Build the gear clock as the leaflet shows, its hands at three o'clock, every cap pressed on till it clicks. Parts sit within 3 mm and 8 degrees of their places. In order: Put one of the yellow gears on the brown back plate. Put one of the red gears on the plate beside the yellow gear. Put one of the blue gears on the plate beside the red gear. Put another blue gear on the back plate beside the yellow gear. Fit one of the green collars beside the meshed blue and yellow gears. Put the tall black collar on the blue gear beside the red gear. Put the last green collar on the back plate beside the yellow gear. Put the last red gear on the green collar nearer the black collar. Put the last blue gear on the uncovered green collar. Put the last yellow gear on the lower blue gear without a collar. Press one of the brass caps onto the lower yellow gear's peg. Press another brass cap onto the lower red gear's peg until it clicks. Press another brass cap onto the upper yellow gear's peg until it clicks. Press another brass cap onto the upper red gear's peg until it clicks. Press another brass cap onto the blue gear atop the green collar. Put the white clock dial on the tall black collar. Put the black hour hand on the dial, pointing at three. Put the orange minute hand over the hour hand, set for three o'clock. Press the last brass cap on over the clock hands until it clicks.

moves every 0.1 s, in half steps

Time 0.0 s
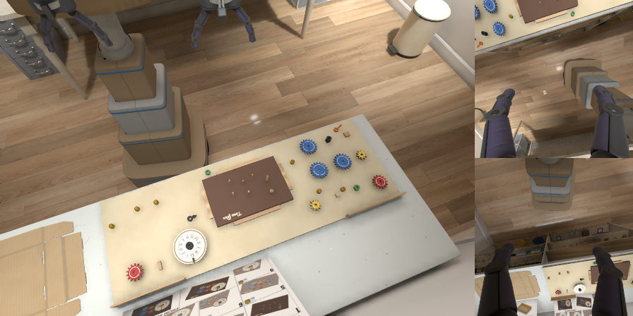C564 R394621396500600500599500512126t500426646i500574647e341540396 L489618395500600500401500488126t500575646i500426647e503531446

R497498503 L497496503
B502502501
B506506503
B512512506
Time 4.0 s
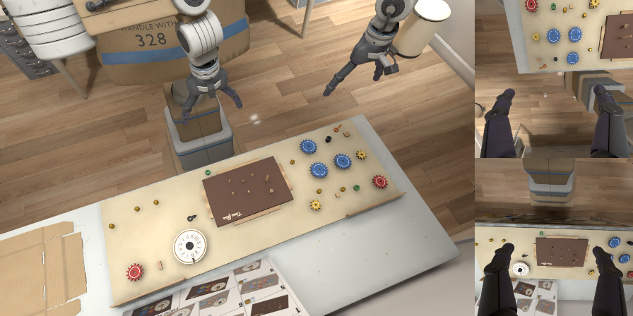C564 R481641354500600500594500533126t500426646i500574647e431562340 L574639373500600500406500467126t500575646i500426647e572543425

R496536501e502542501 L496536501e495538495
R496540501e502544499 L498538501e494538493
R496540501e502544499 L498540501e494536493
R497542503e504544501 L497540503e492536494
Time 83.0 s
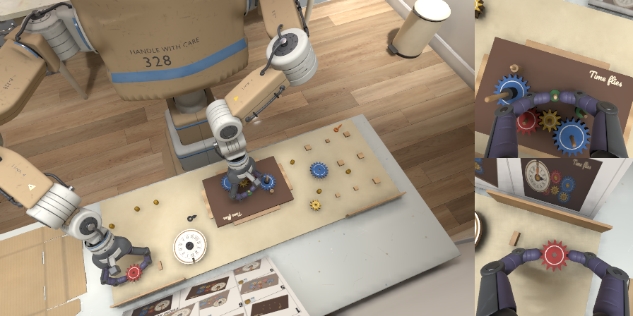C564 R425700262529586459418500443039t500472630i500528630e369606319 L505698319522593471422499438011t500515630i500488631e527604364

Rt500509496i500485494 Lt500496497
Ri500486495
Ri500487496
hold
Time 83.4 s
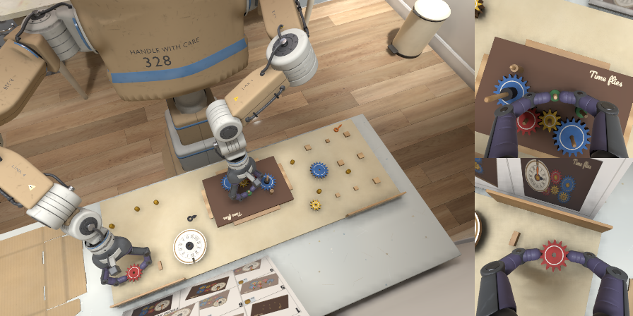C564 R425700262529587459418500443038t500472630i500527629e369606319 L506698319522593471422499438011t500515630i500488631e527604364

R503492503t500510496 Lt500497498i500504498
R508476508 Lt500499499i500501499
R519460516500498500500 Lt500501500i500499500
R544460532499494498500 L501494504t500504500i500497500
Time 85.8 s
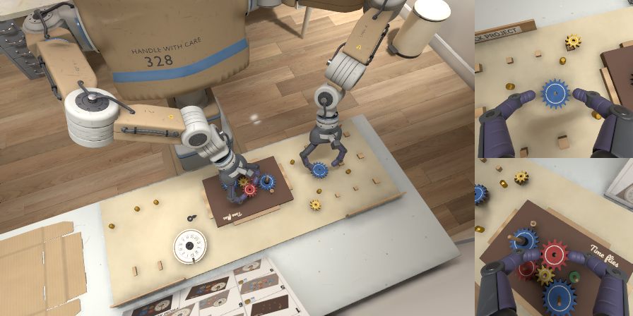C564 R506692319546585474440509421038t500473631i500527630e426606328 L563692338507587451401500486057t500537637i500463637e587602410

hold
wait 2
R496498499 L496496501
R493498498 L494496500
hold
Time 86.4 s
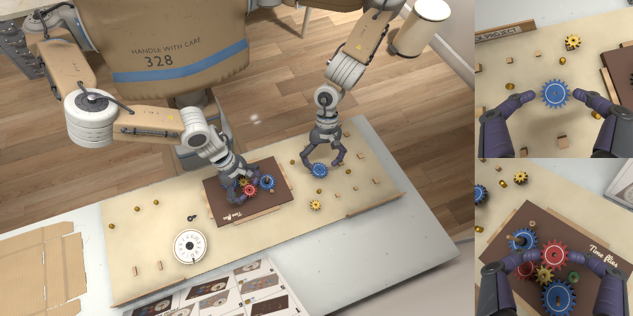C564 R506693318547585474440509421038t500473631i500527630e426606328 L563692338507587451401500486057t500537637i500463637e587602410

R496496501t500510494i500488497
hold
hold
R497498503502502499500 L498508501
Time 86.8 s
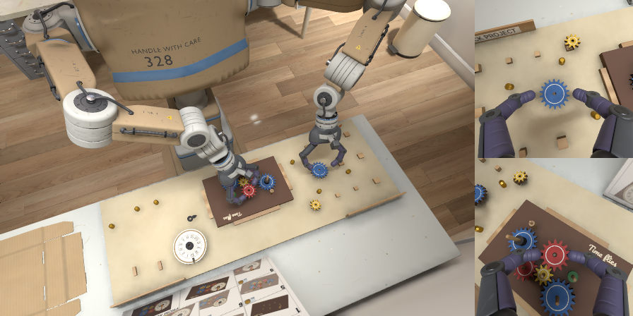C564 R506692318547585474440509421038t500473630i500528631e425606328 L563692338507587451401500486057t500537637i500463637e587602410

R497500503504502499500 L498520501
R499504502 L499526502500502500500
R499506502 L499522502
R499512502 L499518502
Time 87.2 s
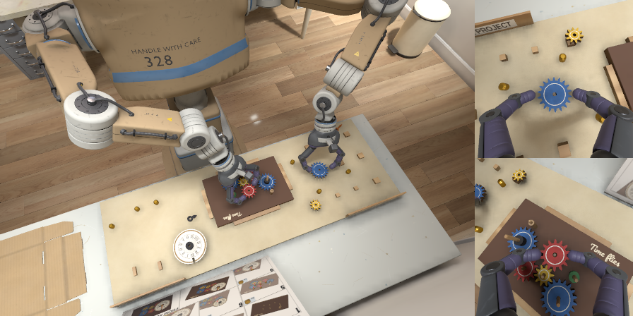C564 R506694319547585475439510421038t500473630i500528631e425607328 L563697338507587451401500487057t500537637i500463637e587605409

R496516501 L496512501t500498498i500505493
R496516501 L496508499t500495493
R496512501 L498502499
L500500500i500499500
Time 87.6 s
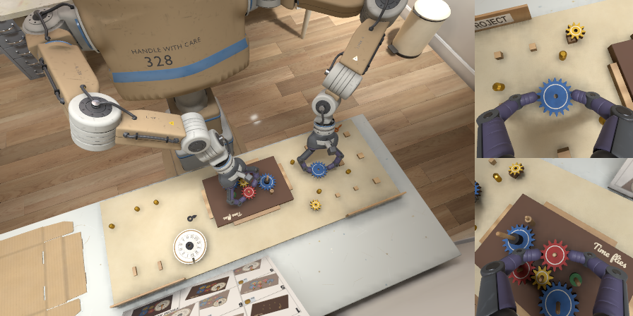C564 R506697319547585475439510421038t500473630i500528631e426610328 L563699338507587451401500487050t500534631i500468631e587606408

L498498501t500499502i500503500
Lt500498505i500509498
Lt500493503i500515495
L498498501t500491500i500515495
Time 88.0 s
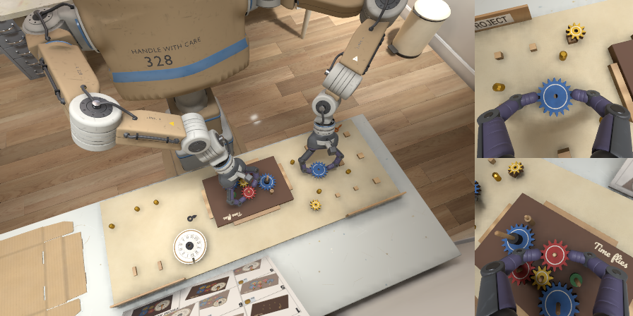C564 R506697319547585475439510421038t500473630i500528631e426610328 L563699337507587450401500487048t500535635i500470630e587606408

Lt500489496i500514495
Lt500487491
hold
Rt500507496i500490497 L496494501t500487492i500512497
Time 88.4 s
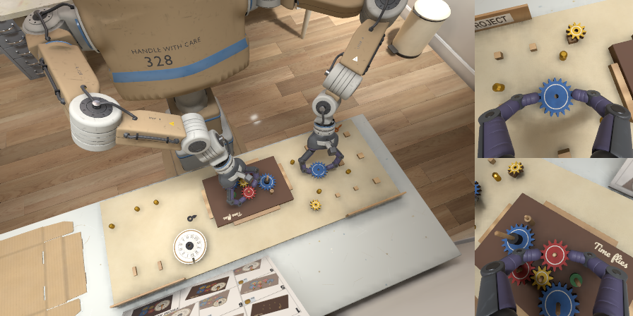C564 R506697319547585475439510421038t500473630i500528631e426610328 L563700337507587450401500487048t500535635i500471630e587606408

Rt500502499i500496499 L494476502500504500500
R497494503t500499500i500501500 L487456499499508498500
Rt500497500i500503500 L467442492499518496500
R494492502t500495500i500505501 L441438483498526494500
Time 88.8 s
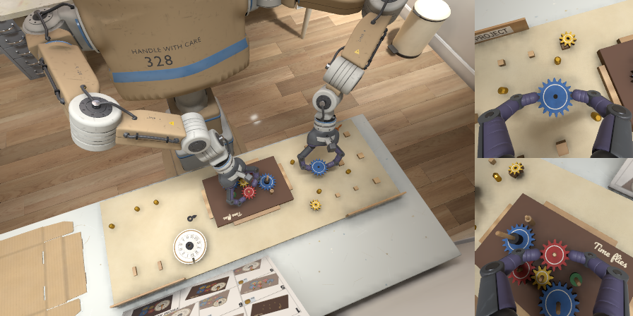C564 R506697319547585475439510421040t500472630i500529631e426610328 L560692337504586450400501494048t500535633i500470630e587603409

R484482500t500494501i500505502 L419448476500532494500e475466455
R470472498i500503501 L406458474500534494500e465466441
R440474493499502502500t500498501 L399466471498536494500
R413484492499504502500t500500501 L400474473498536494500
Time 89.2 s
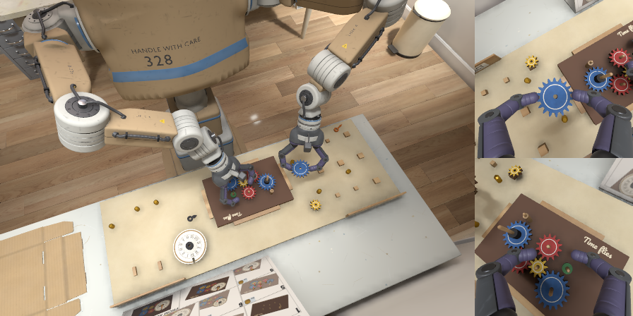C564 R499693318546585474439510422050t500466631i500533632e420606325 L541683331496586449402506518048t500535633i500470630e580596398

R398490490499504502500 L398480474498536494500
R391494488497504505500t500506499i500494498 L397484472497534495500
R387496487t500512498i500488498 L397490470497536495500
R389498486499502504500t500511499i500488499 L397496472497536497500e444496447
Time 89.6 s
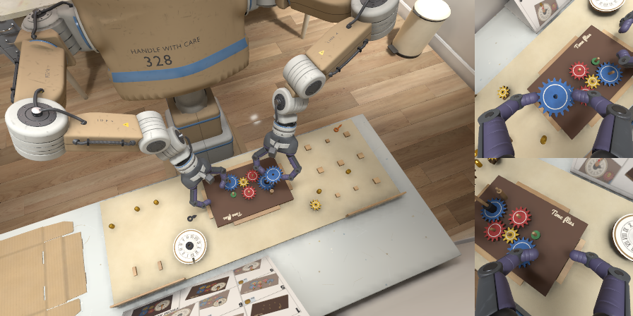C564 R478692315544585471436507423040t500472631i500529631e403602319 L520681325487586450410511542048t500535633i500470630e570594385

R387500487499504504500i500495500 L397500472495536497500e440502448
R387500489497504505500t500504500i500495500 L400506473495534495500
R387500489497504505500t500500499i500497499 L408520475495532495500
R389500488499504504500t500501500i500497500e397494509 L424532479495530497500
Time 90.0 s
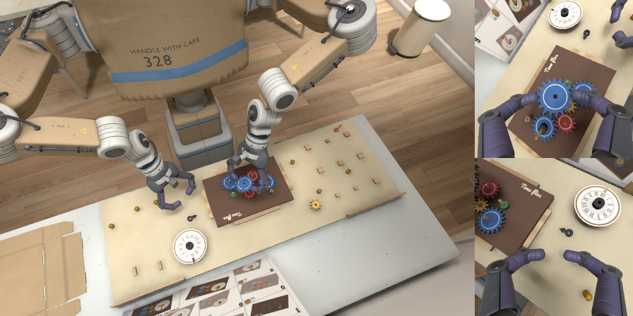C564 R454692312541586469434504425025t500479630i500521631e382601317 L499683319477585452423515563048t500535633i500470630e557596375

R389500488499504504500t500499499i500496498e385508519 L451540488496522499500
R391500488497504503500t500503498i500491496e377520529 L481538497498512501500
R397500488497504503500t500501499i500498499e384520539 L498524501498504501500
R406500490499504504500t500504499i500495499
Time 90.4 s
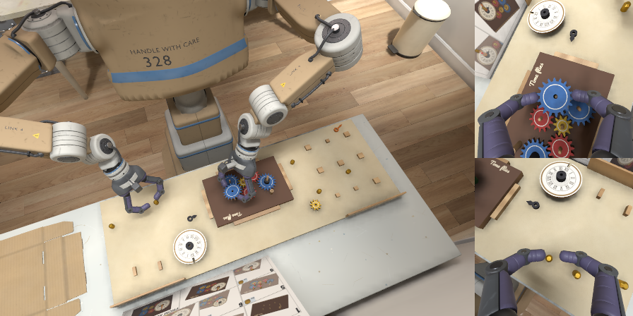C564 R431693309538586466432502427018t500480628i500515628e357603324 L492691316473584454431516571048t500535633i500470630e553602372

R426500493499502504500t500500502i500505503
R445498496i500504502e440518537
R470498498e464516522
R490498501e489506507
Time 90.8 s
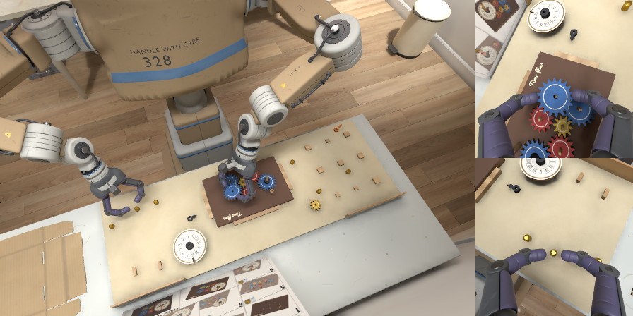C564 R418693308537586466431500427021t500481630i500519630e343606331 L492691317473584453431517570048t500535633i500470630e553602372

Re504500499
hold
hold
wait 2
R503496503 L501498504
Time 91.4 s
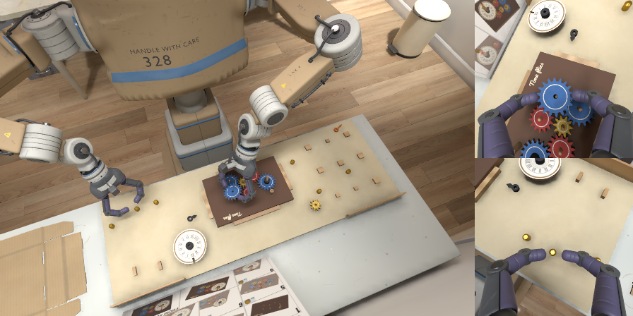C564 R418693308537587466431500427022t500481630i500519630e343606331 L492691316473584453431517570048t500535633i500470630e553602372

L503498503
hold
hold
hold
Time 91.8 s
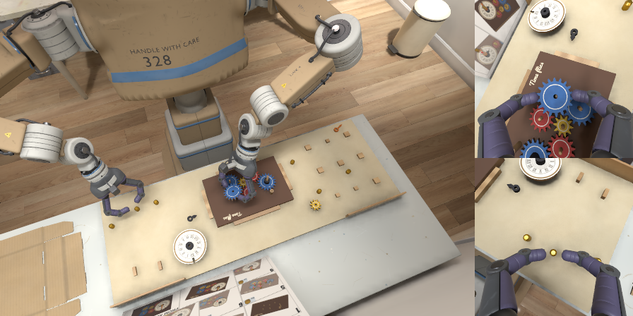C564 R419693308537587466431500427022t500481630i500519630e344606331 L492691317473584453431517570048t500535633i500470630e553602372

L501498504506498509500
L503498503514496515500
R503498503 L502498501520492521500
L501498502521492523500
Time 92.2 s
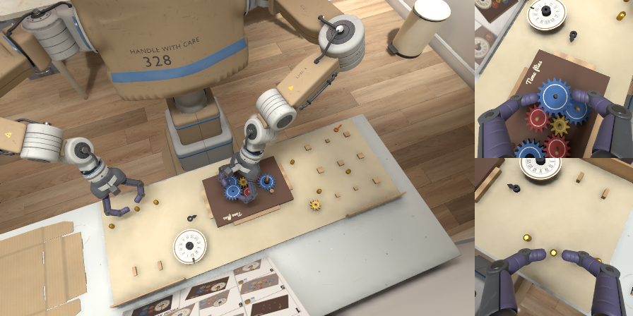C564 R419693308537587466431500427022t500481630i500519630e344606331 L492691317465585461427501568048t500535633i500470630e556604373

L502500501519492524500t500487494i500513497
R501496502 L502500501516494521500
L503498503509496512500
hold
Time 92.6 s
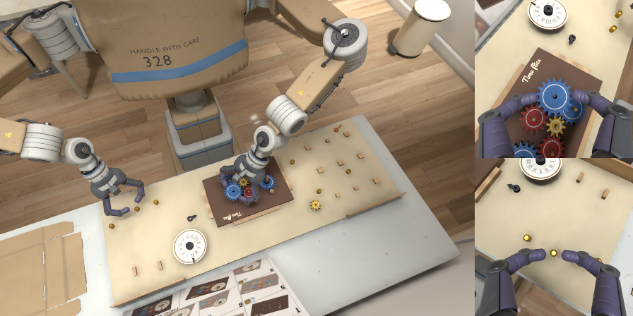C564 R419693308537587466431500427022t500481630i500519630e344606331 L492692317456584468425486565049t500534633i500469631e558606374

hold
L501498502500500500500
L501498502
hold
L499498502500498500500
L499500502
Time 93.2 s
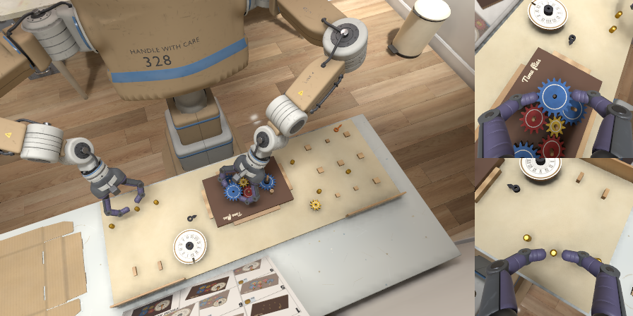C564 R419693308537587466431500427022t500481630i500519630e344606331 L492692317456584468425486565049t500534632i500469631e558607374

L499504504
L501508504
L501514504
L501516502
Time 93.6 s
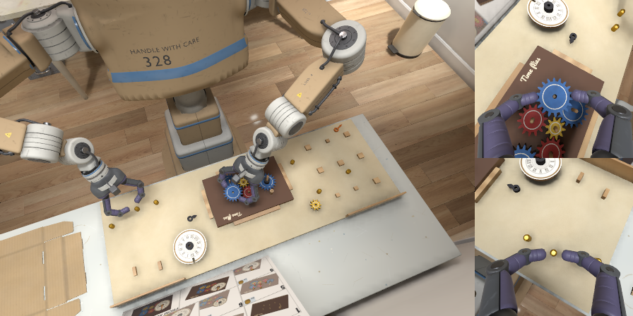C564 R419693308537587466431500427022t500481630i500519630e344606331 L492694317457584468425486564049t500534632i500469631e558608374

L501516502
L503512503
L503506503498498499500
hold
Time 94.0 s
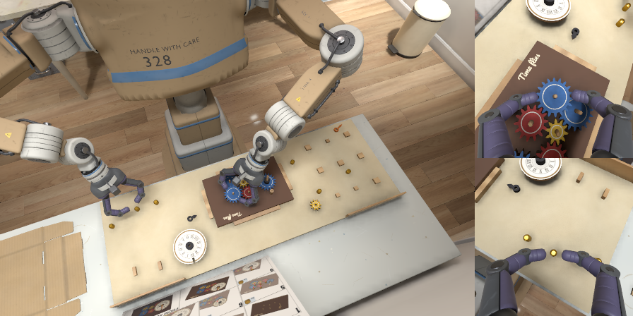C564 R419693308537587466431500427022t500481630i500519630e344606331 L492697317457584467424486564049t500534632i500469631e558610374

L501498502500500500500
hold
hold
L503496503t500491496i500511497
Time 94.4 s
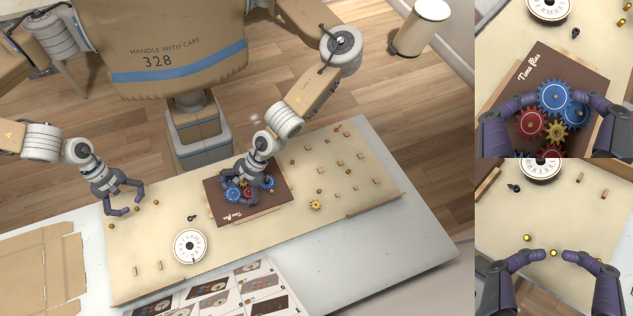C564 R419693308537587466431500427022t500481630i500519630e344606331 L492697317457584467424486564049t500534632i500469631e557610374

L503492505t500497499i500504500
L503490505t500501502i500499502
L505486505t500503505i500497505
L507472504500498500500t500503505i500496506
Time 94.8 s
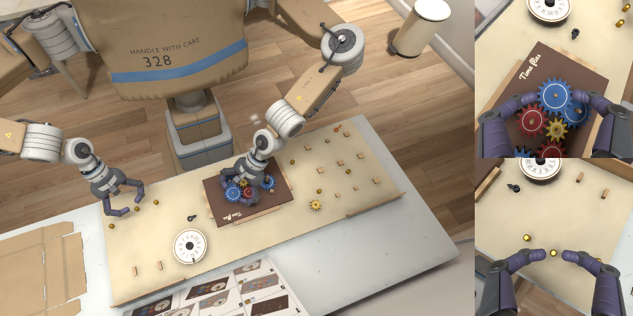C564 R419693308537587466431500427022t500481630i500519630e344606331 L493696317457584467424486564052t500536634i500467634e558609374

L511456503499496498500
L534452497501494496500i500497503
L562456494502490493500
L582468490502488491500
